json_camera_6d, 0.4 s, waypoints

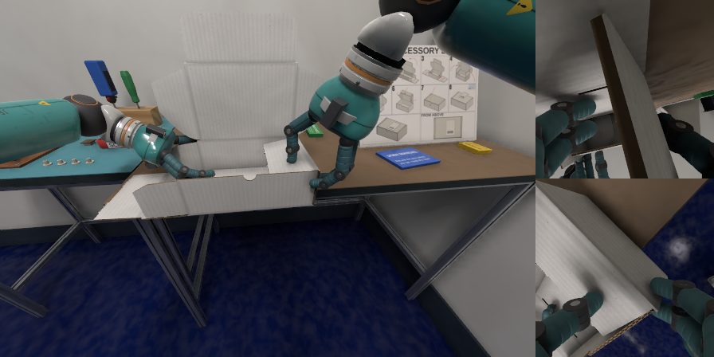R 67 -21 319, -29 62 73, 72 65 -27, 42, tips 0 -29 145, 12 31 146, -12 31 146. L -134 -34 415, 87 34 36, 4 -77 63, 53, tips 0 36 146, 12 -34 146, -12 -34 147. Base. Head -6 35. Camera 1043, 0 -82 -57
{"right": {"position": [0.067, -0.021, 0.319], "rotation": [0.636, -0.445, 0.631, 0.716, 0.646, -0.265], "gripper": 0.042, "thumb": [0.000, -0.029, 0.145], "index": [0.012, 0.031, 0.146], "middle": [-0.012, 0.031, 0.146]}, "left": {"position": [-0.134, -0.034, 0.415], "rotation": [-0.499, 0.533, 0.683, 0.040, -0.774, 0.632], "gripper": 0.053, "thumb": [0.000, 0.036, 0.146], "index": [0.012, -0.034, 0.146], "middle": [-0.012, -0.034, 0.147]}, "base": [0.000, 0.000, 0.000], "head": [-0.103, 0.610]}

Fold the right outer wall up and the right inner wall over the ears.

{"right": {"position": [0.066, -0.015, 0.325], "rotation": [0.628, -0.445, 0.638, 0.734, 0.611, -0.296], "gripper": 0.045, "thumb": [0.000, -0.031, 0.145], "index": [0.012, 0.031, 0.147], "middle": [-0.012, 0.031, 0.147]}, "left": {"position": [-0.136, -0.022, 0.422], "rotation": [-0.512, 0.523, 0.682, 0.043, -0.777, 0.628], "gripper": 0.051, "thumb": [0.000, 0.031, 0.146], "index": [0.012, -0.041, 0.148], "middle": [-0.012, -0.034, 0.147]}, "base": [0.000, 0.000, 0.000], "head": [-0.103, 0.610]}
